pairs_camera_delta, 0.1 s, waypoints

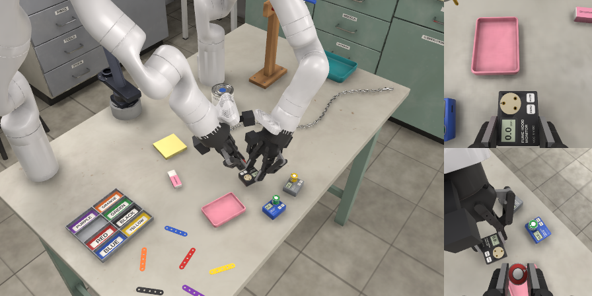R 38 26 990, 49 55 67, 18 69 -70, 18. L 92 56 1113, -42 81 42, -54 -59 60, 39. Camera 886, 0 -71 -71

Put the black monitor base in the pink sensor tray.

R: position x=+0 y=+0 z=+0 grip=-18 | L: position x=-11 y=-18 z=-58 rotation rx=+0.2 ry=-0.2 rz=+0.1 grip=-9
